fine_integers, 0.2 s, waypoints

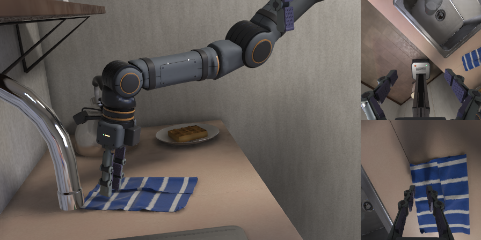R 603 -494 48, 14 -18 -97, -94 -33 -7, 28. L 631 -14 358, 0 0 -100, 0 -100 0, 106. Camera 1095 157 394, -72 -64 -26, -65 76 -8
60265,-49403,4846,24881,-17753,3325,2759,63135,-1449,35793,-31397,-12,55,10600

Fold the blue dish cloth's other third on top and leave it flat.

60499,-44876,3409,25604,-15156,2910,2757,63043,-1533,35823,-31406,-10,26,10600
